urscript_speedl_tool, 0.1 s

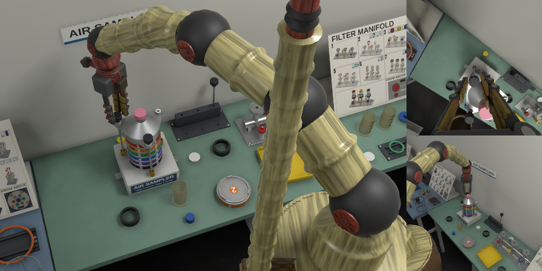R -248 1240 1067, 0 100 0, 51 0 86, 34. Base. Camera 1500, 0 78 62, 100 -1 0

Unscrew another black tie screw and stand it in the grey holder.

speedl(in_tool([-0.004, -0.001, 0.000, 0.00, 0.00, 0.00]), a=5)
rq_move(220)
set_base([0.000, 0.000, 0.00])
